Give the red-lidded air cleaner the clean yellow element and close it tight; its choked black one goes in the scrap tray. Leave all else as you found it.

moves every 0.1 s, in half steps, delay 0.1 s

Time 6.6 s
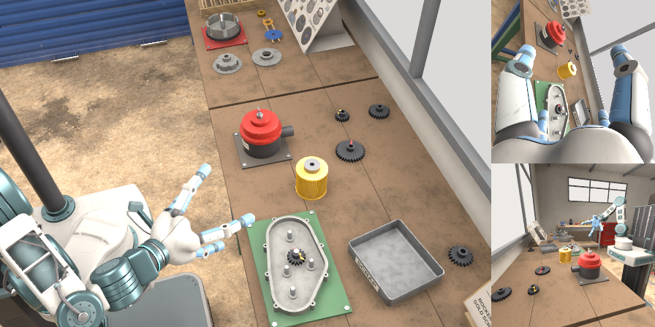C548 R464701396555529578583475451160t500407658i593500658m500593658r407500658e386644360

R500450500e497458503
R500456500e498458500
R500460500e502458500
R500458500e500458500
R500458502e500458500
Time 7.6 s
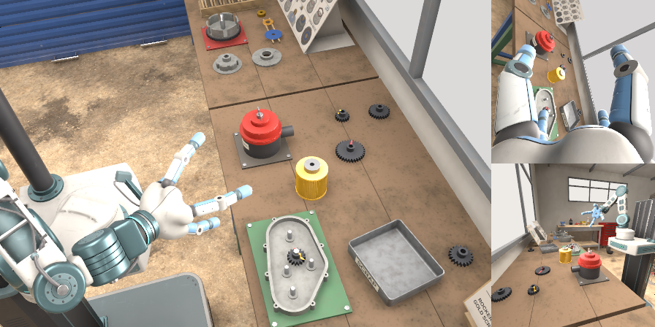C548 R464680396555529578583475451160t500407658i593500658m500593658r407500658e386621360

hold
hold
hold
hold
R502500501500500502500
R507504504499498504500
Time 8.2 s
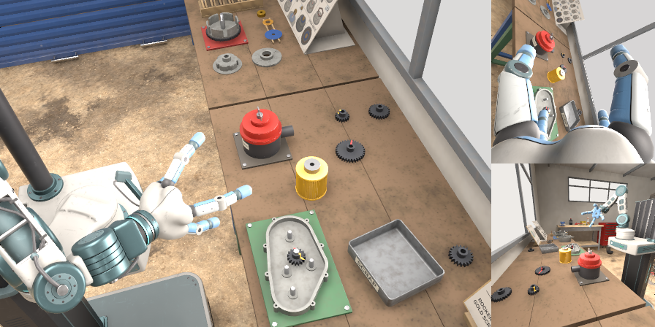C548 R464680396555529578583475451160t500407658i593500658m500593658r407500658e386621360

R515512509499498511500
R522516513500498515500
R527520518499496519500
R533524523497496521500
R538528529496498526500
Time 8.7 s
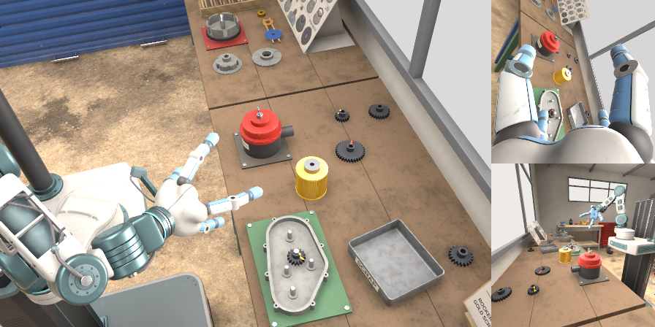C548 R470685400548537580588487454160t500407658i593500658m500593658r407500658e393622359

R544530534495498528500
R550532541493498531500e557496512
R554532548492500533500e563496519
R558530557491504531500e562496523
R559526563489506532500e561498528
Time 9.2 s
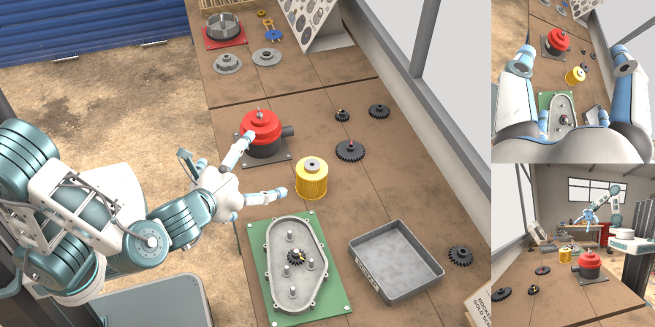C548 R483693412534554577589509454160t500407658i593500658m500593658r407500658e409621363

R560524573489508530500e560500534
R562520583487512530500e560500542
R559516592487514528500e558498549
R554514600486518524500e553498555
R548512606485520522500e546498558
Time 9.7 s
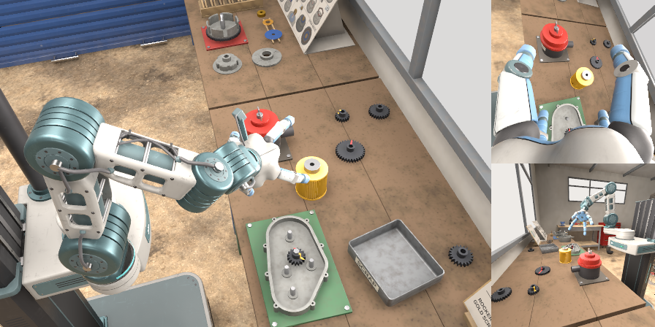C548 R497699431525568569580526445160t500407658i593500658m500593658r407500658e422621371

R540508608485524520500e539498562
R532504608484528517500e529498565
R521498606485530512500e521498565
R512492604488532509500e514498564
R503486602491534506500e508498562
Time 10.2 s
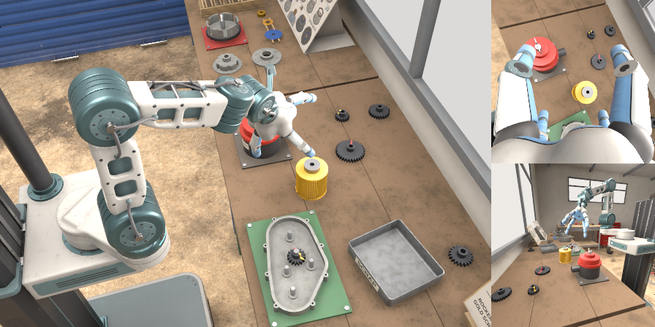C548 R506700462527582551557529423160t500407658i593500658m500593658r407500658e434620391

R494480598495536505500e503498559
R486474592499534504500
R480472584500532502500
R476472576502530501500
R472474569504526501500
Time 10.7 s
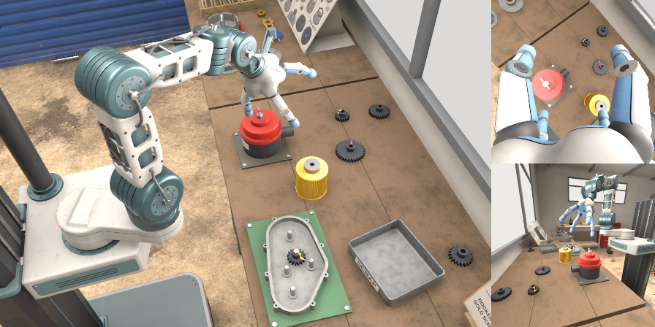C548 R503695483536584541532530410160t500407658i593500658m500593658r407500658e434620403

R470476559507524502500
R473478548507520502500
R475482539506516500500
R481486530504512501500e489500521
R487490520502508501500
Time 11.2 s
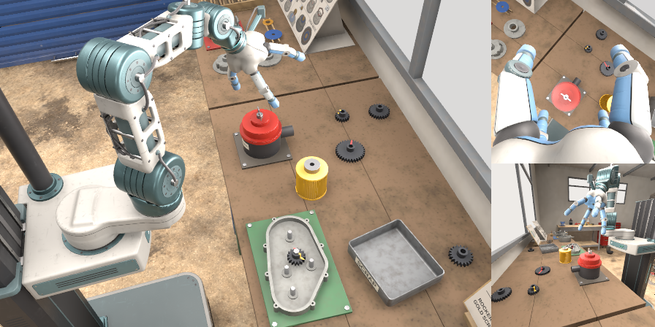C548 R496689497542582538513536408160t500407658i593500658m500593658r407500658e433620412

R493496512502504500500
hold
hold
hold
R497508497491498506500t500502500i499500500m500499500r501500500
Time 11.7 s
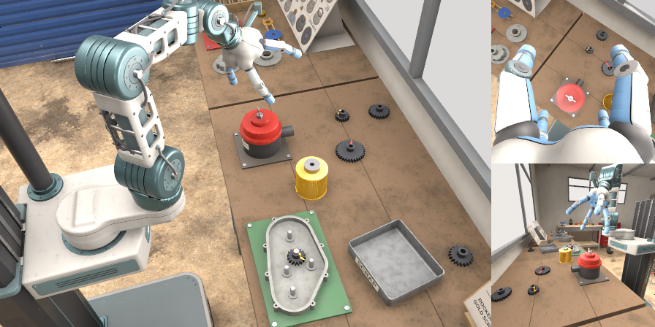C548 R495688499543582538512537408160t500407658i593500658m500593658r407500658e432620413

R496520493485496512500t500507503i489500504m500489504r511500504
R494526493482496517500t500504500i496500500m500496500r504500500
R494526493482494517500t500509499i491500499m500491499r509500499
R492526494482494517500t500503501i494500502m500494502r506500502
R494528493482494517500t500513503i479500504m500479504r521500504
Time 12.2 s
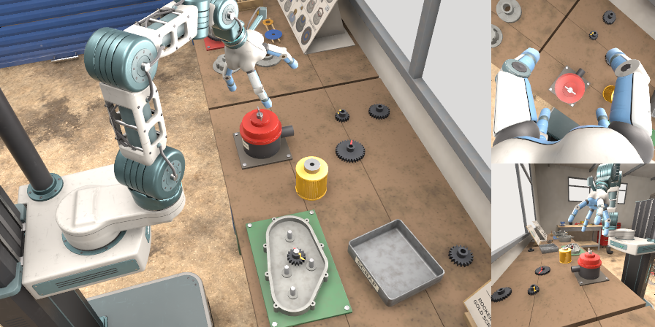C548 R493695496530592526512524404149t500416658i584500659m500584659r416500659e436620420

R495528495482494517500t500502499i494500499m500494499r506500499
R494526493482494517500t500505498
R492526494482494517500t500504497i501500496m500501496r499500496
R492526494484494517500t500509499i494500498m500494498r506500498
R494528493484494519500t500504500i499500500m500499500r501500500
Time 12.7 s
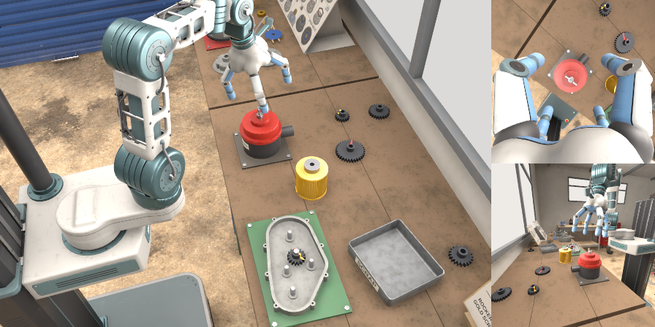C548 R491702495514598512514510402129t500426658i574500658m500574658r426500658e441622429

R494528493484494519500t500508501i487500501m500487501r513500501
R495526495484494517500t500504500i496500500m500496500r504500500
R495522495485496514500i498500499m500498499r502500499
R497514497492498508500t500503499i498500499m500498499r502500499
Rt500503500i495500500m500494500r505500500
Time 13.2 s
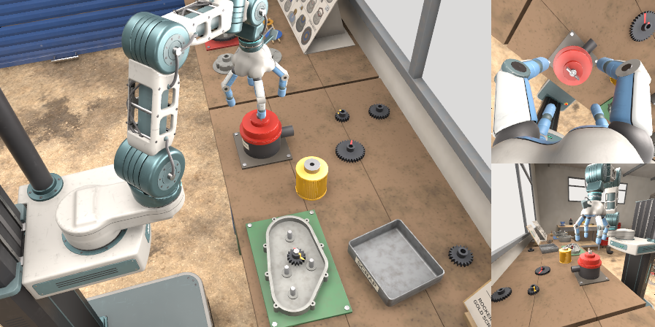C548 R489708493500600499518499402116t500433658i567500658m500567658r433500658e447625437

Rt500516499i475500498m500475498r525500498
Rt500506500i493500500m500493500r507500500
R499500502t500501500i502500500m500502500r498500500
R492506510t500495500m500510500
R487514520t500499500i504500500m500504500r496500500
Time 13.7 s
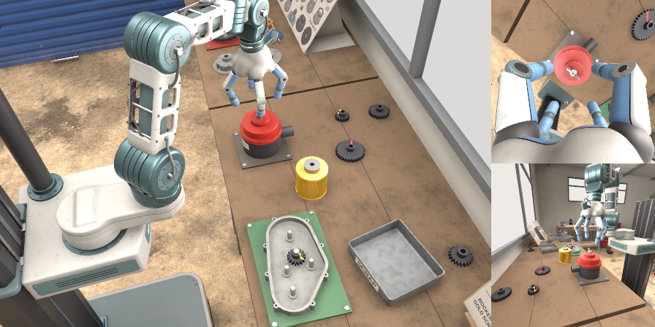C548 R489708493501600500518500402098t500440658i558500658m500558658r442500658e447625437

R482518525
R482518527t500504500i496500500m500496500r504500500
R482518527t500507499i490500499m500490499r510500499
R482518527t500504500i496500500m500496500r504500500
R482518525t500506499i492500499m500492499r508500499
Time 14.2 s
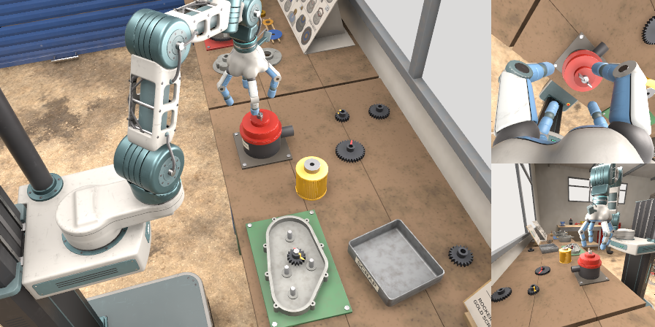C548 R484713501500600499518499402090t500445657i554500657m500554657r446500657e447626443

R482518525t500512498i483500497m500483497r517500497
R482524525t500503500i495500500m500495500r505500500
R485530522t500498501i503500501m500503501r497500501
R491532515
R499528502
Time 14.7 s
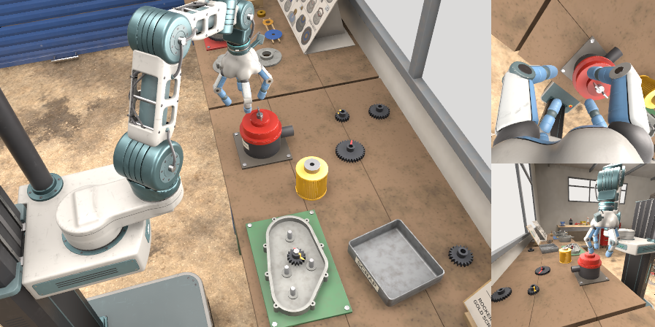C548 R480720507500600499518499402082t500449657i550500657m500550657r450500657e447628448

R510518489
R523506478
R537500476i501500500m500501500r499500500
R547498482
R549500500
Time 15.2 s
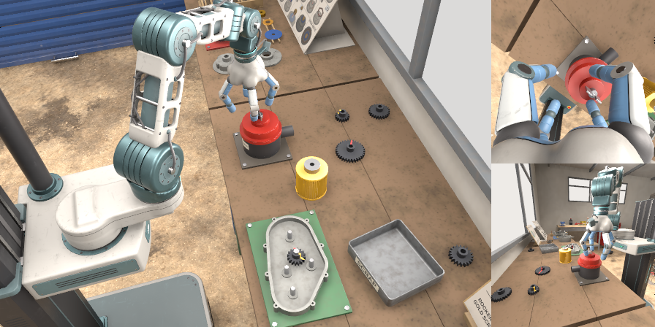C548 R487722502500600500518500402084t500448657i552500658m500551657r448500658e450629447

R546500517500500500500
R531500533
R515500544
R493500547
R475500541m500496500
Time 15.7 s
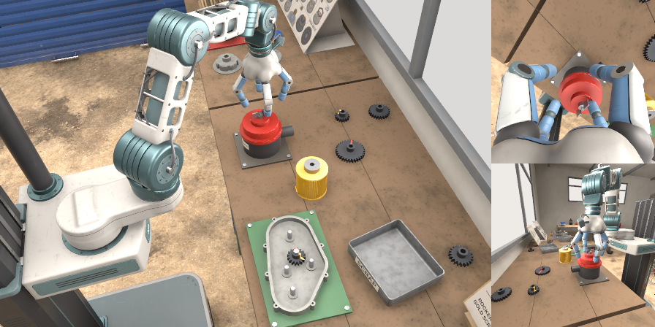C548 R493722510500600499518499402089t500448657i552500658m500556658r448500658e454634455

R461500524
R454498507m500494500
R455498485m500495499
R463500468e485484465
R482500455
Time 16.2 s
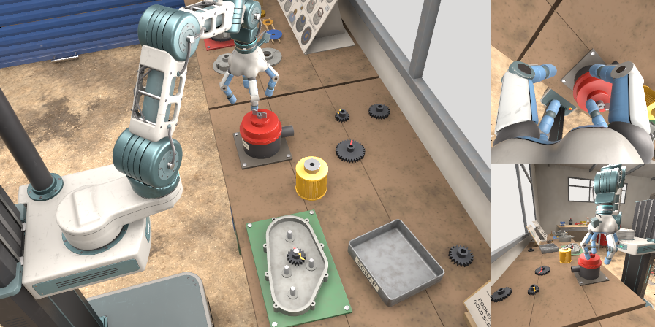C548 R483722511501600500519499402082t500448657i552500658m500548657r448500658e449631453

R504500451
R525500459m500503501
R538500472m500505501
R547500490m500507501
R548500510m500507501
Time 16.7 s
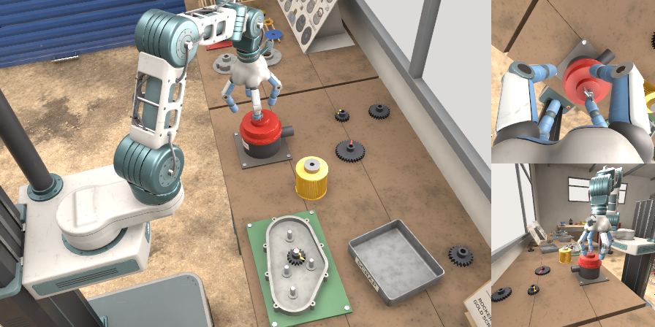C548 R488722502500600500518499402082t500448657i552500658m500549657r448500658e451630447

R537500532
R520500545m500502500
R498500548
R480498542m500497500
R464498528m500495500
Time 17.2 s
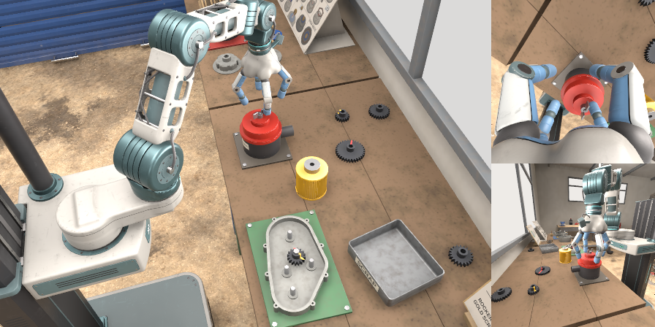C548 R492722512500600499518499402092t500448657i552500658m500559658r448500658e454634455

R453500512m500493500
R452500490m500492500
R460500471m500493499
R478498456
R498500453
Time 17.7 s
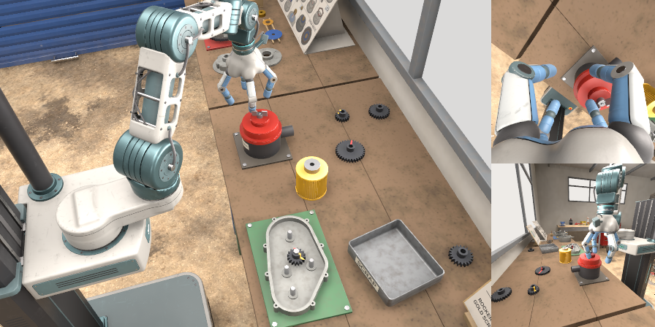C548 R482722510501600500519500402081t500448657i552500658m500548657r448500658e449631453

R520500458m500503500
R535500468m500505501
R546500486m500507501
R549500506m500507501
R540500529m500506501
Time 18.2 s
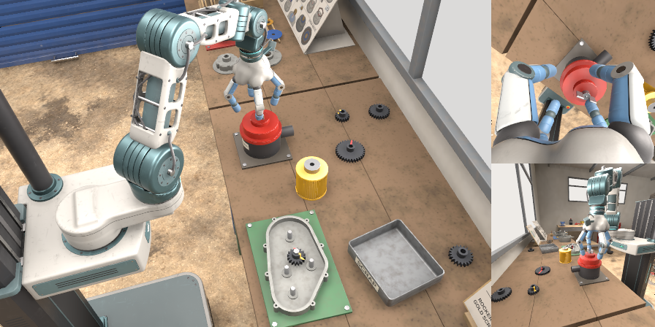C548 R490722503500600499518499402085t500448657i552500658m500552657r448500658e452631448

R525500543m500503500
R502500547
R482500544m500497500
R465500532m500495500
R456500515m500493500
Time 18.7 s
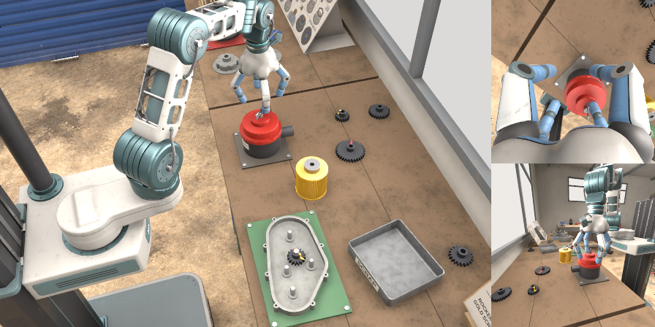C548 R490722513500600499518499402091t500448657i552500658m500558658r448500658e452634456

R453498493m500492500
R459498475
R475500459m500497500
R494500452
R515500455m500502500e511496464
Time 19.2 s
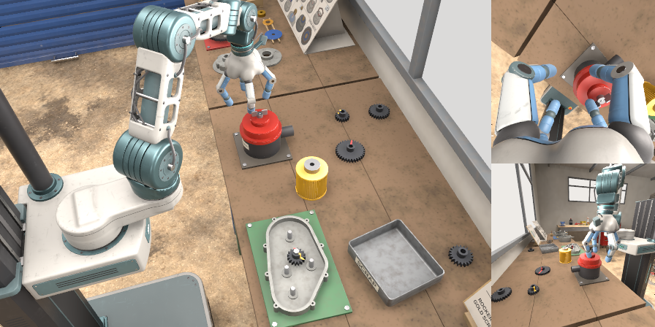C548 R482722507501600500519500402080t500448657i552500658m500547657r448500658e448629450

R532500465m500504500e519502477
R545500482m500506500
R549500504m500507500
R541500525m500506500
R528500538m500503500
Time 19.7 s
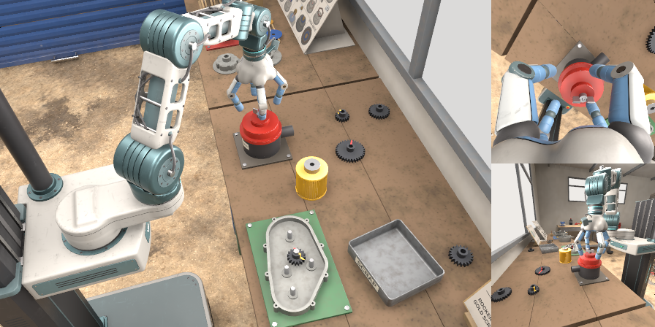C548 R492722504500600499518499402087t500448657i552500658m500554657r448500658e453632449

R506500546
R487500547m500498500
R470500535m500495500
R458500521m500493500
R458498506m500492500
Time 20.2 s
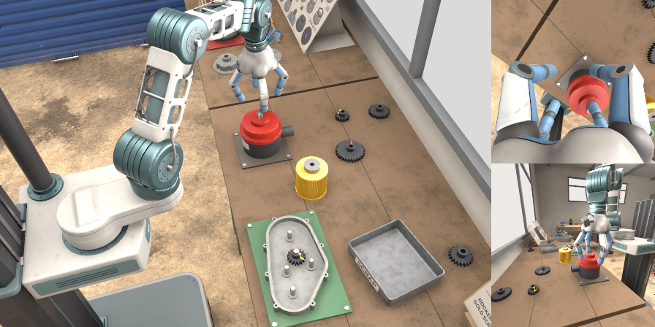C548 R490722513500600499518499402090t500448657i552500658m500557658r448500658e453634456

R468498496m500493500
R485500491
hold
Rm500501500
Rm500502500
R500498502m500503500
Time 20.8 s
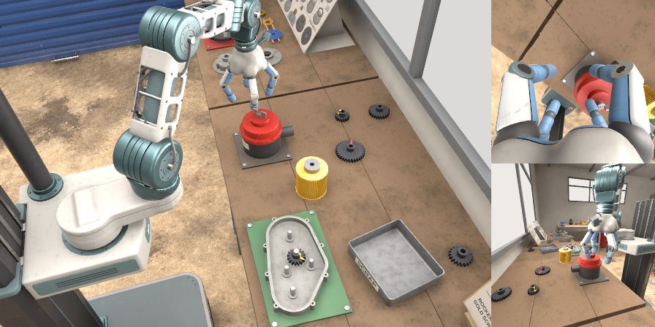C548 R484722513500600499518499402081t500448657i552500658m500548657r448500658e450632455

R504488509m500504500
R510478514500498500500i499500500m500501500r501500500
R511478501500488500500t500504499i494500499m500494499r506500499
R510484481500476500500t500505500i496500500m500497500r504500500
R509488463500464502500t500509499i487500498m500488498r513500498
